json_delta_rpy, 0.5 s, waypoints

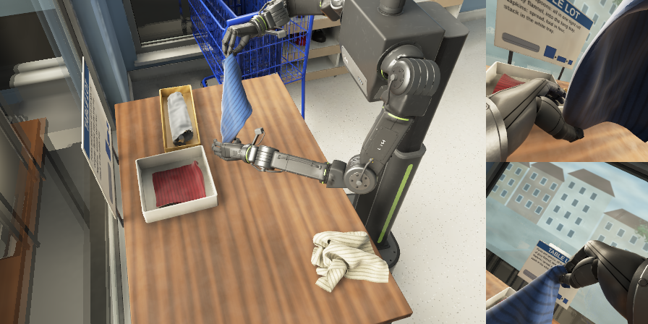R 486 -120 1230, 59 36 -72, 73 14 67, 0, tips 11 32 105, 16 41 105, 4 39 106, -11 38 102, -23 40 92. L 526 -62 927, 7 -91 -41, -100 -5 -7, 58, tips 12 -4 104, 18 -75 105, 3 -75 105, -11 -75 102, -23 -77 91. Base. Camera 633 936 1906, -11 -67 -74, -98 20 -3

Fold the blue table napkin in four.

{"right": {"position": {"x": -0.2, "y": 0.1, "z": 0.2}, "thumb": {"thumb_x": 3.9, "thumb_y": 20.5, "thumb_z": -8.3}, "index": {"index_x": -0.5, "index_y": -12.8, "index_z": -4.8}, "middle": {"middle_x": 0.5, "middle_y": -6.4, "middle_z": -3.3}, "ring": {"ring_x": 0.0, "ring_y": 0.4, "ring_z": -0.1}, "little": {"little_x": 0.1, "little_y": 0.0, "little_z": 0.0}}, "left": {"position": {"x": -0.4, "y": -2.5, "z": -0.7}, "grip": 0.60, "thumb": {"thumb_x": 0.0, "thumb_y": -5.0, "thumb_z": 0.0}, "index": {"index_x": 0.0, "index_y": 5.0, "index_z": 0.0}, "middle": {"middle_x": 0.0, "middle_y": 5.0, "middle_z": 0.0}, "ring": {"ring_x": 0.0, "ring_y": 4.0, "ring_z": 0.0}, "little": {"little_x": 0.0, "little_y": 7.0, "little_z": 1.0}}, "base": {"forward": 0.1, "left": 0.0, "turn_left": 0.0}}
